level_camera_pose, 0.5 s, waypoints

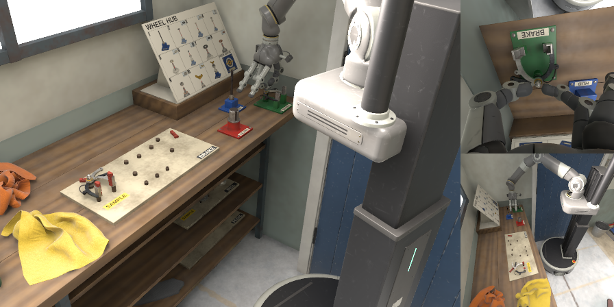R 160 695 1580, 0 100 0, -71 0 -71, 16, tips 0 -21 158, 30 125 157, 0 18 160, -30 125 157. Base. Camera 768, 1 54 84, 100 -2 0
R540674645500600500429500429016t500500500i500500500m500500500r500500500 B500500500

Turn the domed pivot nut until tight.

R539676644500600500492500400009t500505500m500495500
